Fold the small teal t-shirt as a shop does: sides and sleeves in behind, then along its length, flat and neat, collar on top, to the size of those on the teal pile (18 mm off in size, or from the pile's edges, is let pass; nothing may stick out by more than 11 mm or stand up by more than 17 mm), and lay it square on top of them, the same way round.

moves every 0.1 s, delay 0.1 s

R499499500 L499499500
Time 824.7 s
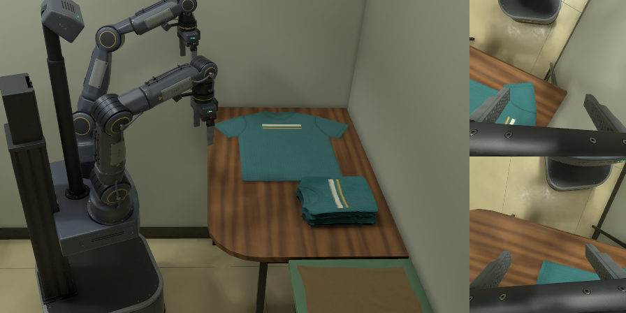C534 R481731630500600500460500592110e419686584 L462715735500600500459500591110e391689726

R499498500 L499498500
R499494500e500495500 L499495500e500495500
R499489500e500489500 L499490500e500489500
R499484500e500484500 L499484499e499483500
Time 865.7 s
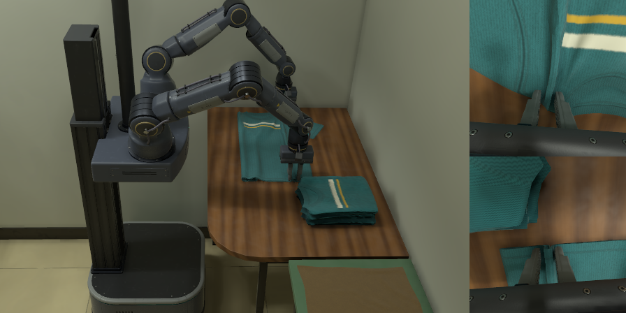C534 R561782641500600499400500497020e512670611 L557782753500600504400500496020e505666739

L497502500
R496503500501500501495 L496502500500500500496
hold
R497502499500500500500 L497502500
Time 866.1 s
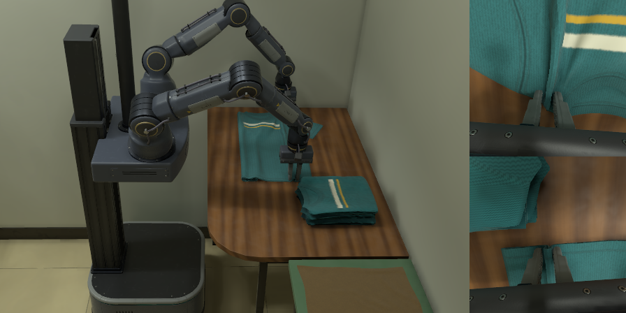C534 R561782641500600500400500497015e512670610 L557782753500600503400500496016e505665739

R496502499 L497502500
R496502500500500500496 L496502500501501501496
R496503500
L497503500500500500500
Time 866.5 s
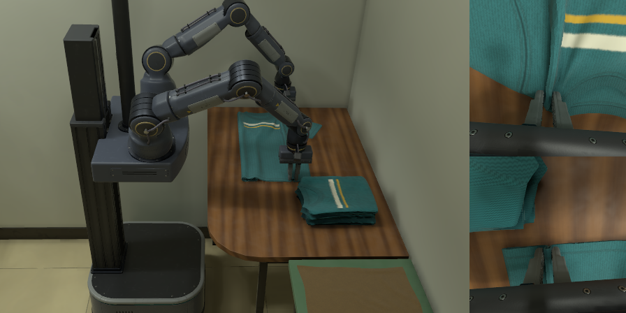C534 R560782641501600500400501497012e512670610 L556782753500600504400500497012e505665739

R496502500 L497502500
R496502500500500501494 L496502500500500500494
R496503500500500501494 L496502499501500501494
L497503499
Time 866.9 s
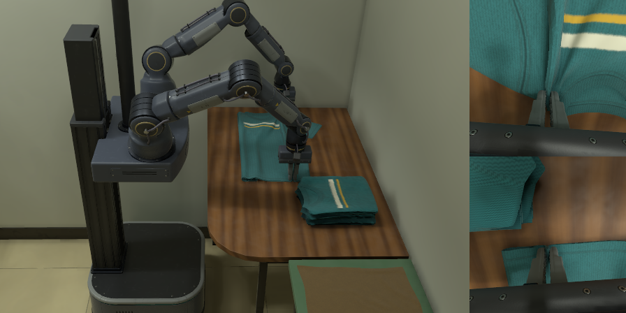C534 R559782641500600500400500497004e512669610 L556782753501600503400501497005e505665739

R497502499 L497503500
R496502499 L496502500
R496503499
R496503500 L496502500
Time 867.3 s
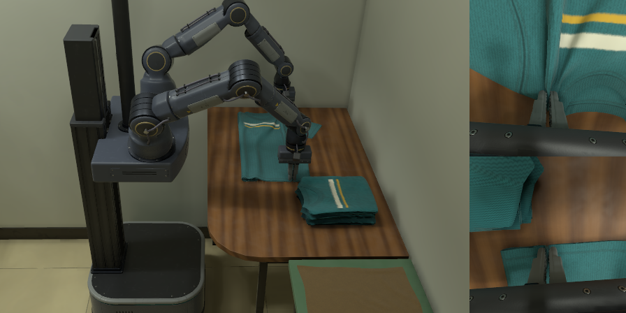C534 R559782641500600500400500497004e511669610 L556782753500600504400500497004e505664739

L497503500500500500500
hold
R497502499 L497502500
hold
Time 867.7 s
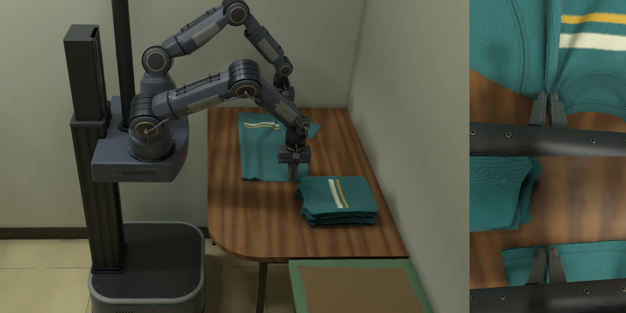C534 R559782641500600500400500497004e511669610 L555782752501600504400501497004e505664739

R497503500
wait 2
R496500499 L496500500
R494498499 L495498500
R493495499 L493494500
R493491499 L493491499
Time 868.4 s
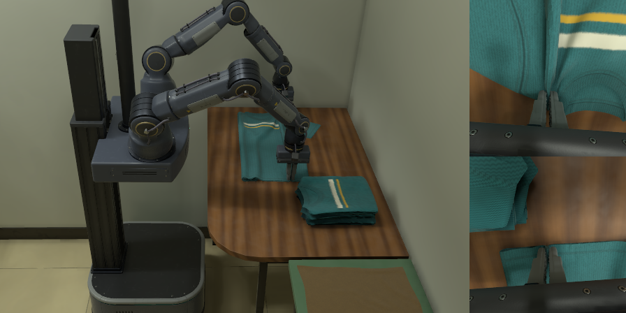C534 R557782641500600500400500497004e511668610 L554782752500600504400500497004e504664739

R492488499 L492489499
R491488499 L491488499
R491487499 L491486499
R490486499 L490486499
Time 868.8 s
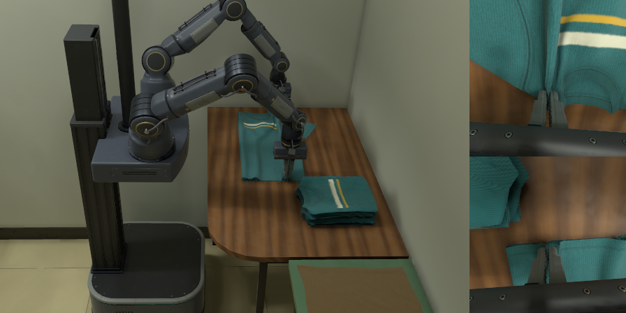C534 R554777641500600500400500497004e508664609 L551777752500600504400500497004e501659739

R489484498 L489484499
R487483498 L487484499
R486483498 L487483499
R486483498 L486482499
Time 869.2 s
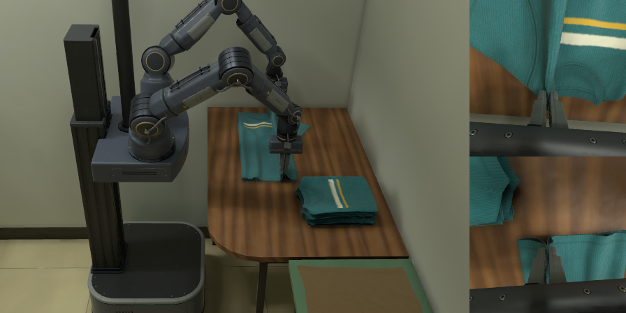C534 R550771641500600500400500497004e504659608 L546771752500600504400500497004e497654738

R485482498 L485482499499500501500
R484481498 L484481499
R483481498 L484481499
R483481498 L483481499
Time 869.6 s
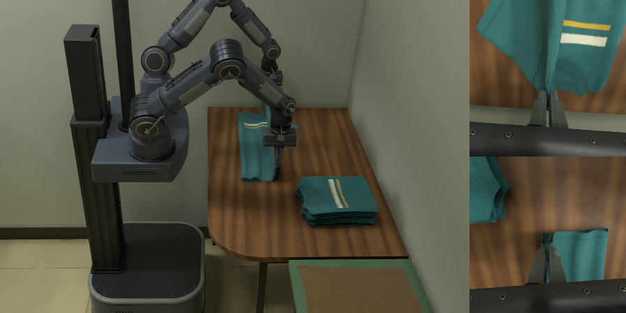C534 R544764640500600500400500497004e498652606 L540763752500600503400500497004e490647739

R483481498 L482481499
R483481498 L483481499
R482481498 L483481498
R481481498 L482481498
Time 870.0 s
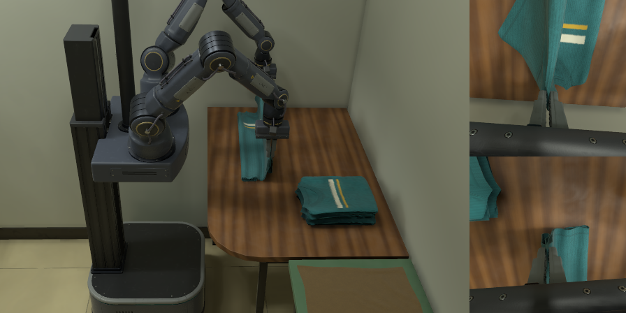C534 R537756640500600500400500497004e491646604 L534756752500600503400500497004e482641739

R481482499 L481482499
R482482499 L482482499
R482483499 L483483499
R483483498 L483483498
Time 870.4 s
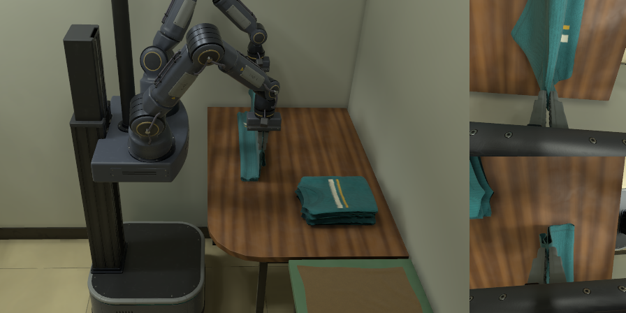C534 R530748640500600500400500497004e483640602 L526748752500600503400500497004e473635740

R483484498 L483484498
R484485498 L484485499
R485487499 L485487499
R485487499 L486487499
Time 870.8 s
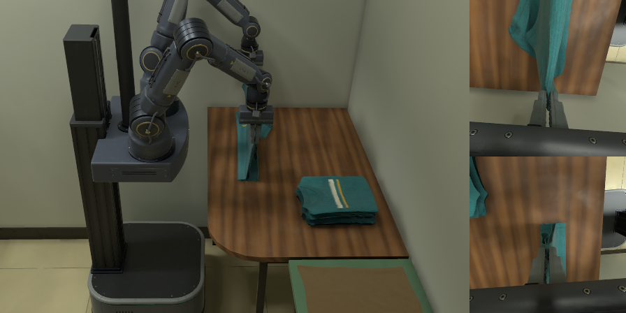C534 R523742639500600500400500497004e475636600 L520742751500600503400500497004e463631741

R487488499 L487489499
R488490499 L488490499
R490492499 L490492499
R492493499 L492493499
